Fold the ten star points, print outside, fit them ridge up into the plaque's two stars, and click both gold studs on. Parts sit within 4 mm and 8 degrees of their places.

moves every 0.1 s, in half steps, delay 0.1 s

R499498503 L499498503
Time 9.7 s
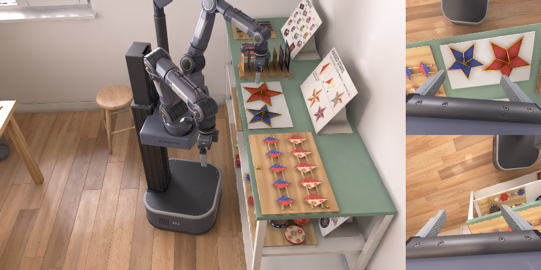C542 R495764512500600500519500598110e447695573 L560775660500600500519500598110e503697710

B500498495
B501492483
B503485468
R496502495 B504478454
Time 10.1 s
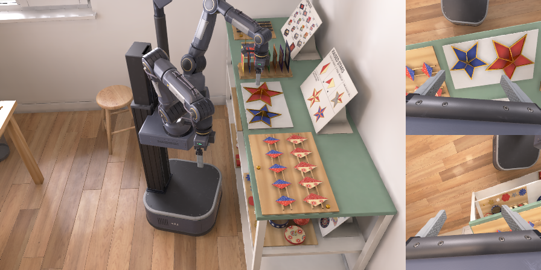C542 R488764507500600500524500597110e443695570 L561775652500600500524500597110e506697704

B504472442
B504469436
B504468432
B504469434
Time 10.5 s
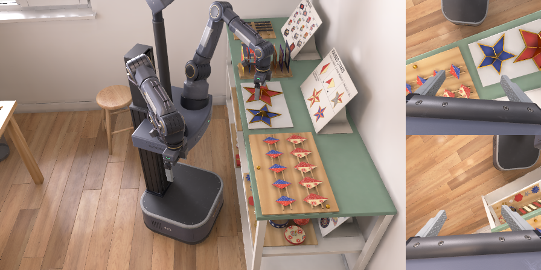C542 R458765488500600500542500591110e426695560 L557775617500600500542500591110e513697679

L497500503 B504471440
B504476449
B503482461
B502489477
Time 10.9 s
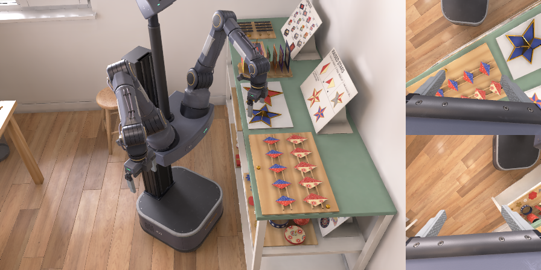C542 R431765478500600501556499583110e412695554 L549775589500600500556500583110e516697658

B501495490
B503495487
B507490473
B511483457
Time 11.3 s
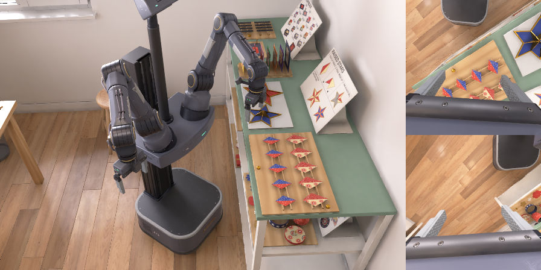C542 R423764477500600500560500580110e407695552 L547775581500600500560500580110e517697650

B514478445
B515475437
B515474434
B516473433
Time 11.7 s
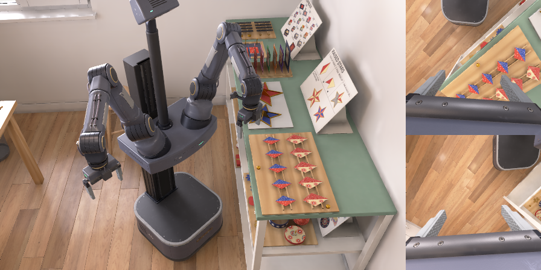C542 R391764470500600500576500565110e393695548 L534775546500600500576500566110e519697624

B516474435
B513478445
B510484459
B507490473
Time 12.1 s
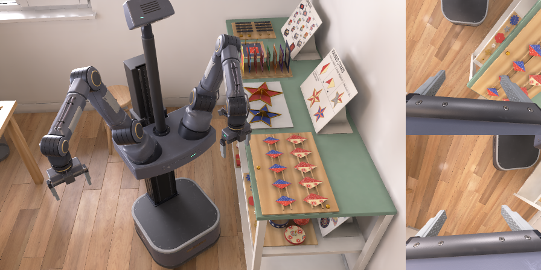C542 R368765469500600501584499554110e380695546 L521775524500600501584500554110e517697600

B503496487
hold
hold
hold
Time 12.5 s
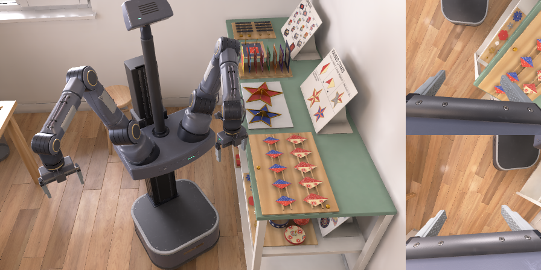C542 R365764470500600500585500552110e379695546 L519775521500600500585500552110e517697597

hold
hold
hold
L513508521497492499460
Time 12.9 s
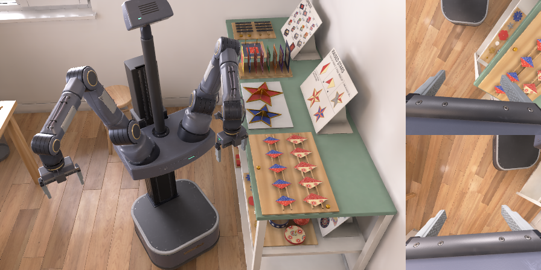C542 R365764469500600500585500552110e379695546 L519775521500600500585500552110e517697597

L528518541494484496460
L546530563491476493460
L559538579488468492461
L570546595487462490500
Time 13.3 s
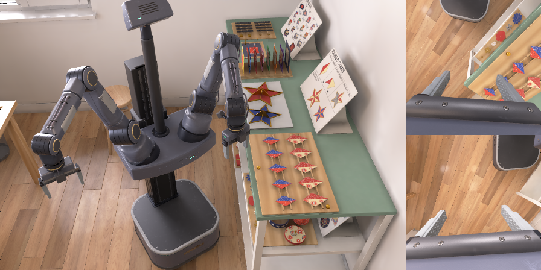C542 R365764470500600500585500552110e379695546 L528781533505600494575500566078e516695610

L573550602488460486500
L573550604489460485500
L573548604489460485500
L577548607491458484500
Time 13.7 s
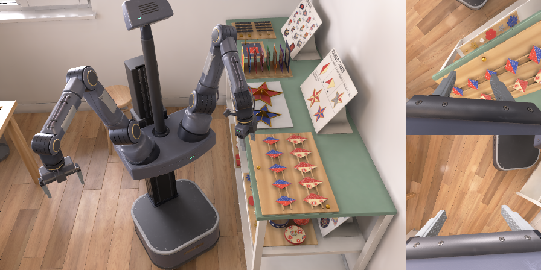C542 R365764470500600500585500552110e379695546 L544793556518598489551500586068e513696627

L575548603493458483500
L577550607494458481500
L573548604495460483500
L569550599497462482500
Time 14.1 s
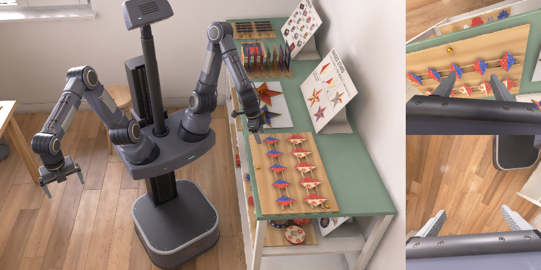C542 R365764470500600500585500552110e379695546 L562805581535593493518501598068e510696632

L566552592499464483500
L556556578500470485500
L546556563502476488500
L530550542501484493500
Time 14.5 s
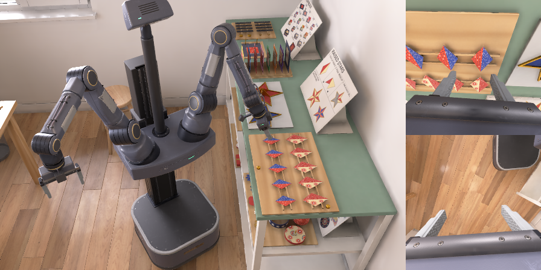C542 R365764470500600500585500552110e379695546 L572816596544590500499500600068e517696622

L515544520
L505530507
hold
hold
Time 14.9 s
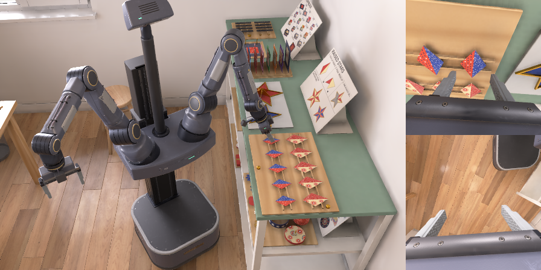C542 R365764470500600500585500552110e379695546 L574823598545589502496500600068e523698615

hold
L501514502499500498500
L502528499
L501532497
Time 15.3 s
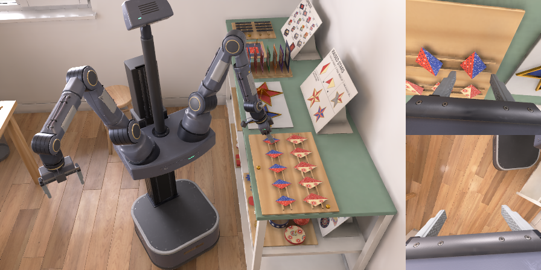C542 R365764470500600500585500552110e379695546 L574826598545589502496500600068e527700613

L502528499
L500516500
L498504501
hold
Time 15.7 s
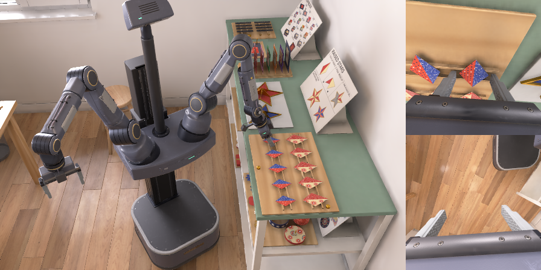C542 R365764470500600500585500552110e379695546 L575830598546589502496500600068e532703611

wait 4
L499498503
hold
hold
hold
L501498502500500500481
hold
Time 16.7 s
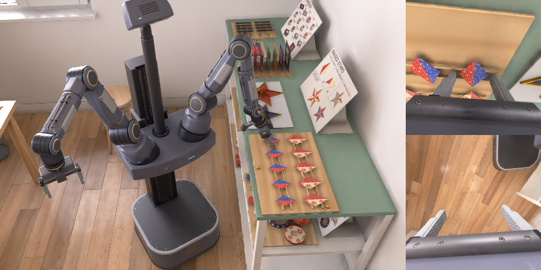C542 R365764470500600500585500552110e379695546 L575830598545589502496500600068e532702612

hold
hold
hold
hold
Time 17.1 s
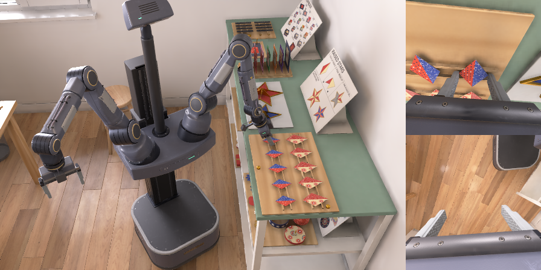C542 R365764470500600500585500552110e379695546 L575830598545589502496500600056e531702612

L499502503
L499504503499500498492
L498506501
hold
hold
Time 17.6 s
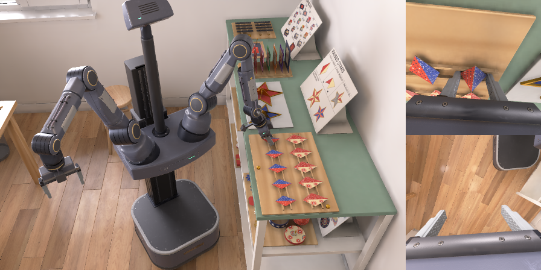C542 R365764470500600500585500552110e379695546 L575831598546589502496500600049e533703612

hold
L499476503500500500490
L500456504501500502490
L500454511502500504490e444472512
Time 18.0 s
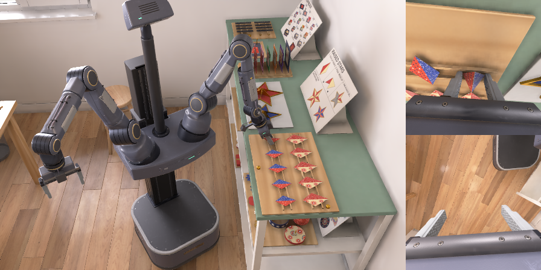C542 R365764470500600500585500552110e379695546 L575827598546589502496500600040e527700613

L501462517500500506490e452478515
L504464520499500507490e458484535
L503466523499500507490e464492549
L501470528499500509490
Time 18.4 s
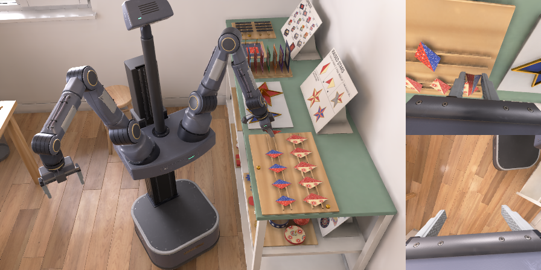C542 R365764470500600500585500552110e379695546 L575819602542591502496500600030e517696621

L501478539501500513500
L502486547501500517493
L504488550500500520500
L504490552500500520500
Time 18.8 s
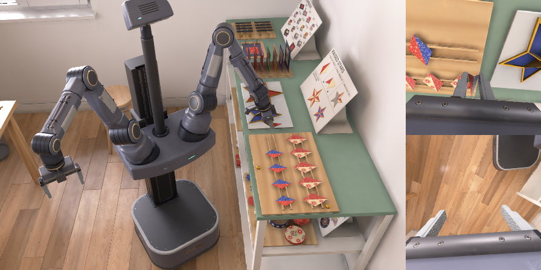C542 R365764470500600500585500552110e379695546 L576814612531595501495500600021e513696627

L504494568499500524500
L504498583500502530500
L508500592499502535500
L510504602498502538500
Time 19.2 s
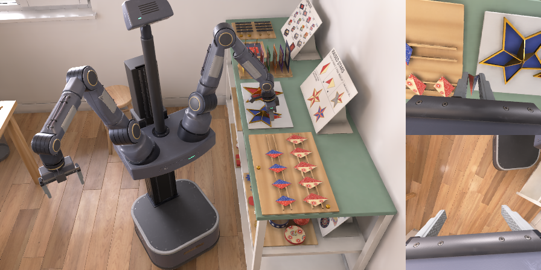C542 R365764470500600500585500552110e379695546 L576813626513599501495500600020e519697621

L508512603498500538500
L507522595499500533500
L505530569500502526500
L501534539499502513500
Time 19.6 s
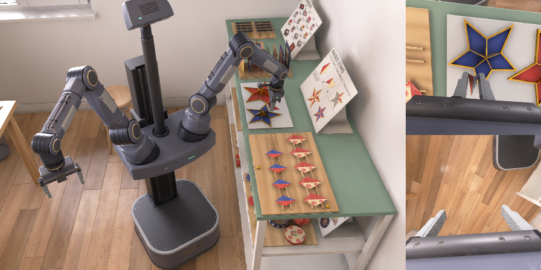C542 R365764470500600500585500552110e379695546 L578817647486599499495500600020e540708615

L500530515500500504500
hold
L498502501
hold
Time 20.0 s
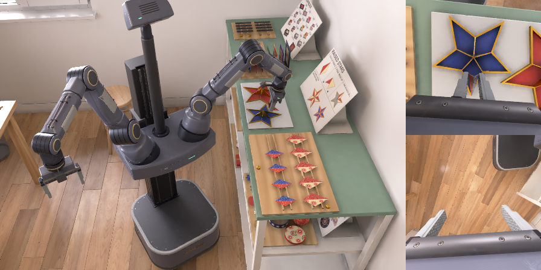C542 R365764470500600500585500552110e379695546 L579821650482598499496500600020e544711615

hold
L500516500500500496500
L501532497501502491500
L501534497502502490500
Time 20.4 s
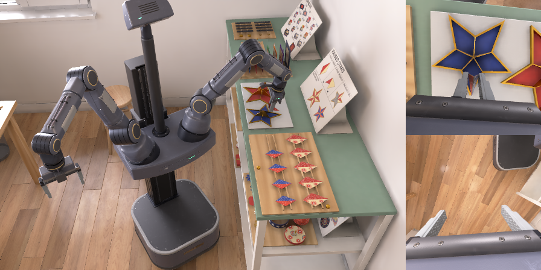C542 R365764470500600500585500552110e379695546 L579825650485599499497500600020e545712615

L502528499501502491500
L500518500500502494500
hold
hold
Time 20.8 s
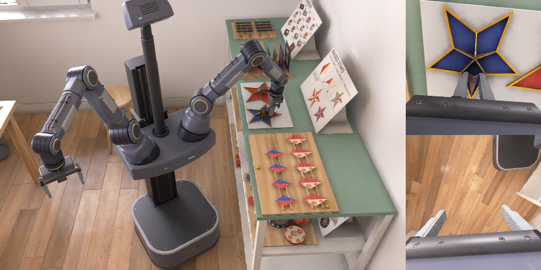C542 R365764470500600500585500552110e379695546 L579830650489599500498500600020e546713616

hold
hold
hold
L498498501500500500519
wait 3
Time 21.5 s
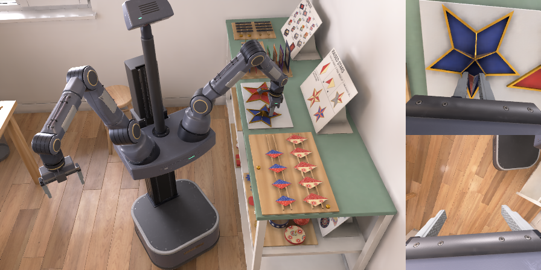C542 R365764470500600500585500552110e379695546 L579829650489599500498500600026e546713616

hold
hold
hold
hold
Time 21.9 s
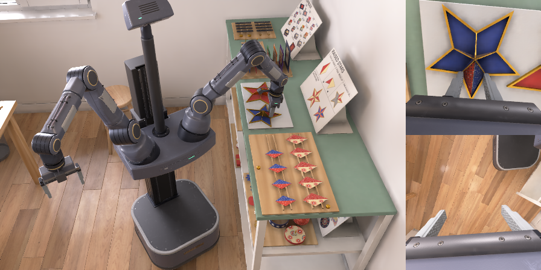C542 R365764470500600500585500552110e379695546 L579829650489599500498500600039e546713616

hold
hold
hold
L500476500500500500529
L500450494
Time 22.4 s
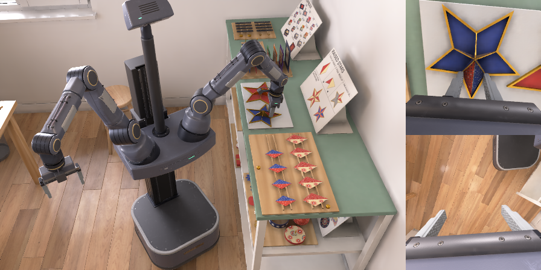C542 R365764470500600500585500552110e379695546 L579829650489599500498500600039e544712615

L498436468501500491500
L496434437500500485500
L493450405500498480500
L492472386501498476500
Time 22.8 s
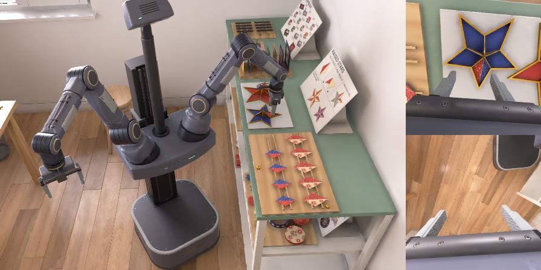C542 R365764470500600500585500552110e379695546 L579815640497600501497499600068e527700617

L493488378499498472500
L493496373499498472500
L494498375499498472500
L493498373499500472500
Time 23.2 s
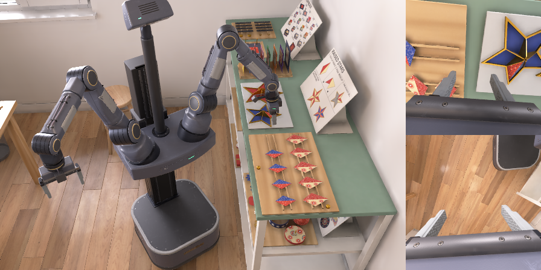C542 R365764470500600500585500552110e379695546 L577813609521598502496499600068e516696622

L494500375499498472500
L494506381500498474500
L493518390500498474500
L494530412500498478500
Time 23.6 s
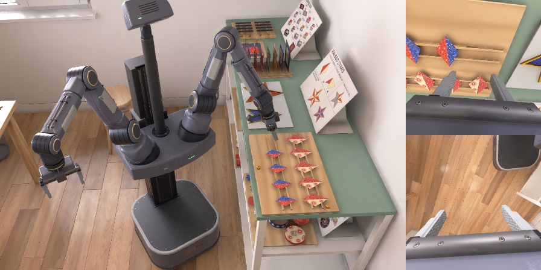C542 R365764470500600500585500552110e379695546 L576814585538593502496499600068e517696607

L496538448499498487500
L498538479
L502524499497500499500
L502508504
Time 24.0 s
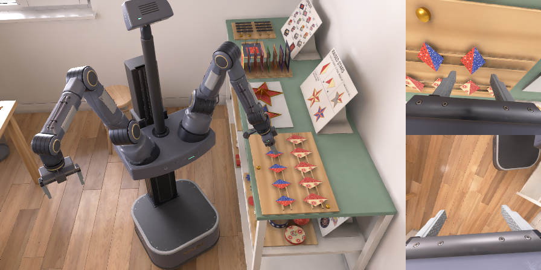C542 R365765469500600500585500552110e379695546 L575822575545589503495499600068e516700584

hold
hold
L501514502
L502530499
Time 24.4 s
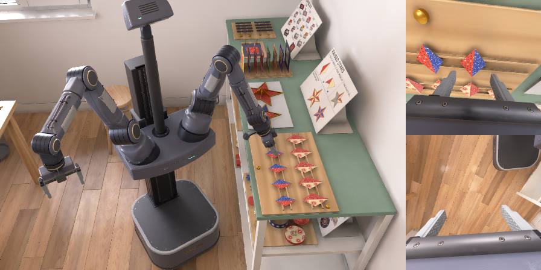C542 R365764470500600500585500552110e379695546 L576823575545589502495500600068e515701580

L501536497
L500530500
L499516503500502500500e483534442
Le487514475
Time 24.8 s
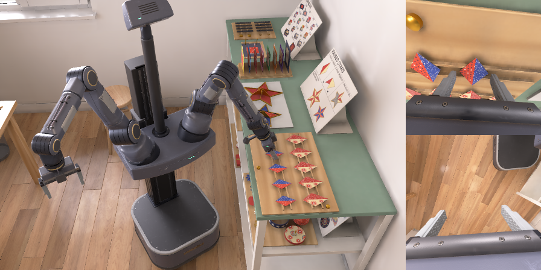C542 R365764469500600500585500552110e379695546 L576830575545589502495500600068e512710563

L499500503e498502494
Le503500501
hold
L501500502500500500481
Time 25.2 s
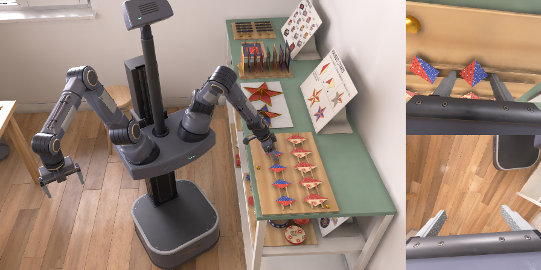C542 R365764470500600500585500552110e379695546 L576830575545589502496500600068e511710562

hold
hold
hold
hold
hold
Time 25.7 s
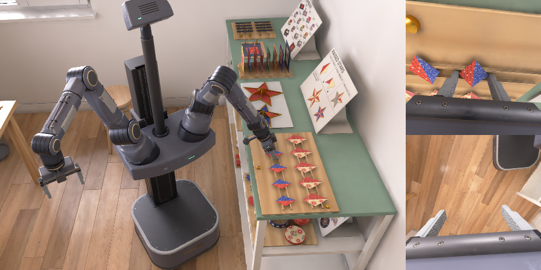C542 R365764470500600500585500552110e379695546 L576830575545589502496500600056e512710562

hold
L499502503500500500492
L499504503
hold
